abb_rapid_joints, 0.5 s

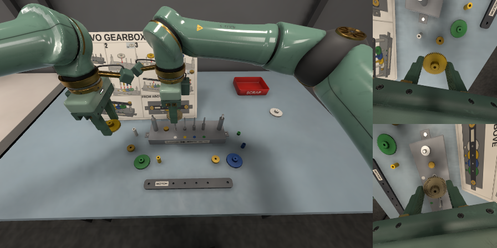R joints 113 14 -89 89 -120 113 135, 527 -17 110, 0 0 -100, 99 -12 0, 46. L joints 116 40 -90 110 138 -115 11, 497 161 122, 0 0 -100, -99 11 0, 46. Torso joints 186. Base. Head -8 49. Camera 215 -10 414, 65 -9 -75, -14 -99 0
T_ROB_R: MoveAbsJ [113.2,13.8,-89.3,88.8,-120.0,113.1,134.9], vmax, fine, tool0;
T_ROB_R: g_MoveTo 46.1;
T_ROB_L: MoveAbsJ [116.3,40.1,-90.0,109.7,137.8,-114.9,11.4], vmax, fine, tool0;
T_ROB_L: g_MoveTo 45.9;
Set_torso [185.7];
Set_base [0.0,0.0,0.0];
Set_head [-8.0,48.9];

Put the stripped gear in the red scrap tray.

T_ROB_R: MoveAbsJ [116.6,23.5,-92.7,88.4,-119.7,111.0,117.2], vmax, fine, tool0;
T_ROB_R: g_MoveTo 36.1;
T_ROB_L: g_MoveTo 36.0;
Set_base [0.0,-0.1,0.0];
